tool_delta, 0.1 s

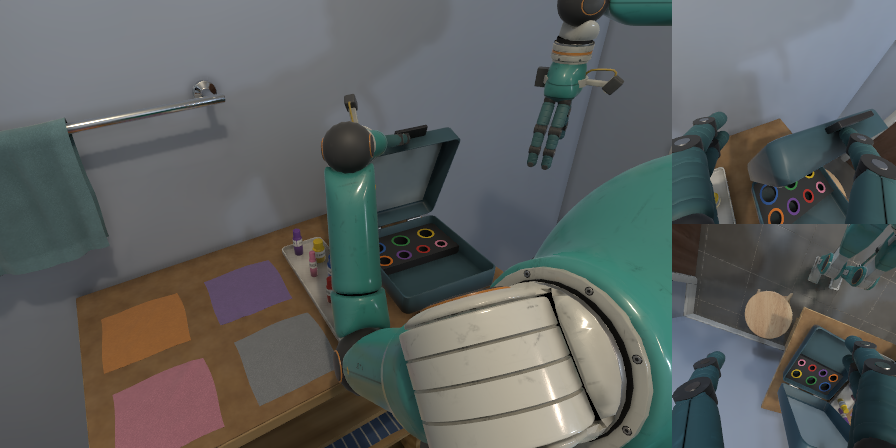R 374 322 742, 0 100 -1, -58 -1 -81, 126, tips 0 -75 145, 12 74 146, -12 74 147. L 44 321 782, 17 36 92, 98 -16 -12, 124, tips 0 71 145, 12 -70 147, -12 -70 147. Camera 593, -3 54 84, 100 5 0

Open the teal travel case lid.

R500500500t500501500i500500500m500500500 L499499502500500500499t500500500i500501500m500500500
